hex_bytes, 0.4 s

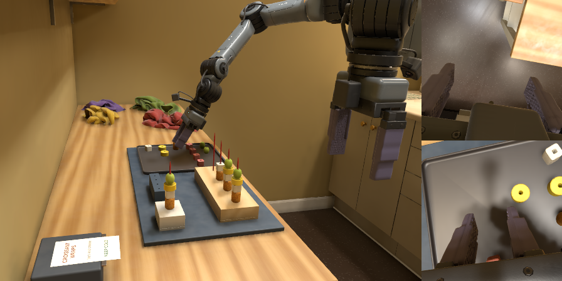R -96 391 1219, -48 87 -13, -26 0 97, 40. L 226 178 515, 0 100 0, -27 0 96, 94. Base. Camera 471, 1 30 95, 100 -4 0

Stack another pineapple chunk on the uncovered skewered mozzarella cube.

9A1A15931800800800941800800800800800800000800800800
